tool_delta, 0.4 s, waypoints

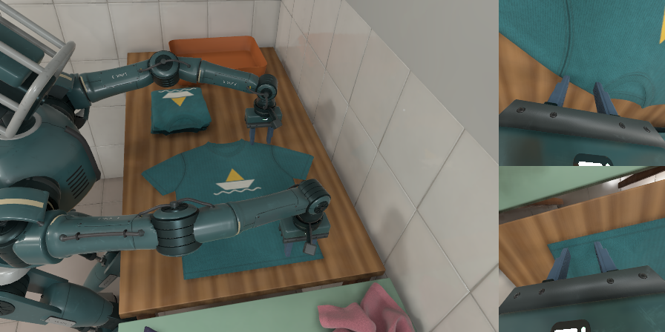R 179 829 540, 1 100 0, -98 1 -20, 46. L 91 836 968, -1 100 0, -98 -1 -19, 46. Base. Camera 869, 5 70 71, 100 -6 0

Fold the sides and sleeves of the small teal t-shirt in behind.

R500509522500499500500 L501510518501500500500
